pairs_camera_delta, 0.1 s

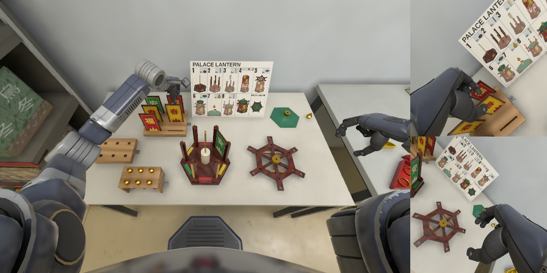R 430 18 483, -1 53 84, -26 -82 51, 52, tips 15 13 124, 24 80 125, 7 80 125, -10 41 66, -21 39 59. L -128 -170 723, 0 53 85, -20 83 -52, 11, tips 15 -28 124, 15 -66 125, 6 -44 74, -10 -40 66, -21 -39 60. Base. Head 0 57. Camera 750, 0 -54 -84

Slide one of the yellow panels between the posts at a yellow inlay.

R: position x=+0 y=+0 z=+0 grip=+1 thumb thumb_x=+0 thumb_y=+0 thumb_z=+0 index index_x=+0 index_y=+0 index_z=+0 ring ring_x=+0 ring_y=+0 ring_z=+0 little little_x=-1 little_y=+0 little_z=-1 | L: position x=-25 y=-5 z=+34 rotation rx=-0.1 ry=-4.5 rz=-6.0 grip=-1 thumb thumb_x=+0 thumb_y=+1 thumb_z=+0 index index_x=+0 index_y=+0 index_z=+0 middle middle_x=+0 middle_y=+0 middle_z=-1 ring ring_x=+0 ring_y=+0 ring_z=+0 little little_x=+0 little_y=+0 little_z=-1 | base forward=+0 left=+0 turn_left=+0.0 | head pan=+0.1 tilt=-0.1
